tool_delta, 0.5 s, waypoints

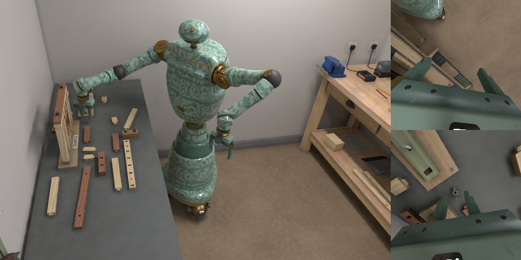R -577 1137 1603, 0 100 1, 99 0 -10, 39. L 206 1093 1290, 0 100 0, 76 0 -65, 110. Base. Camera 2021, 4 60 80, 100 -7 0

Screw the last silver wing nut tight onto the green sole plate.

R499499529500499500500 L500500500 B500500500
